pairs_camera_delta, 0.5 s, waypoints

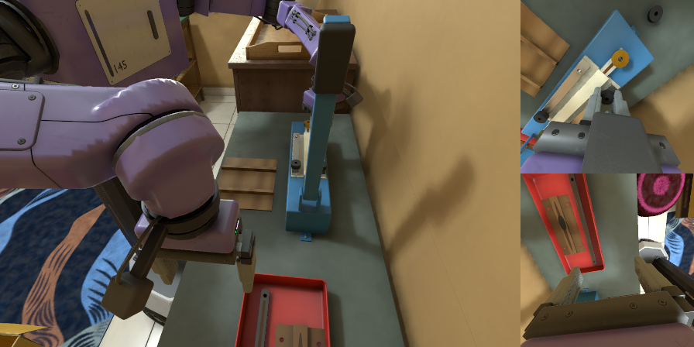R -67 130 349, 4 74 67, -99 -5 11, 94. L 163 -112 739, 4 74 67, 90 -33 30, 24. Base. Camera 524, -4 -74 -67

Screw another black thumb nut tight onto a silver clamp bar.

R: position x=+0 y=+0 z=+0 | L: position x=+0 y=+0 z=+0 rotation rx=-0.3 ry=-5.5 rz=-5.0 grip=+15 | base forward=+0 left=+0 turn_left=+0.0
